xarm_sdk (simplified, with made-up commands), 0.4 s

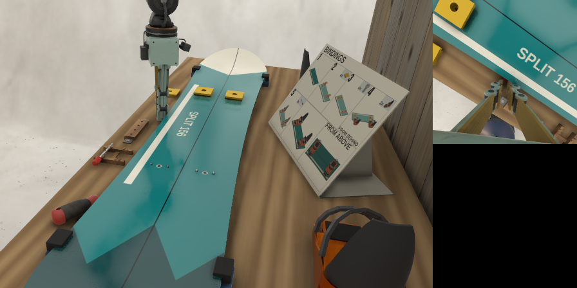R 352 -774 -4, 0 -1 -100, -91 -42 0, 12. Base. Camera -760 -1088 483, 88 11 -46, 15 -99 7
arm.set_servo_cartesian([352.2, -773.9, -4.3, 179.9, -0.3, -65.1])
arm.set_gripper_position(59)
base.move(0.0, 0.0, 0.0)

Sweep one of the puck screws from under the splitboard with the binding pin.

arm.set_servo_cartesian([360.9, -773.4, -1.5, 179.9, 0.7, -58.0])
arm.set_gripper_position(0)
base.move(0.0, -0.1, 0.0)
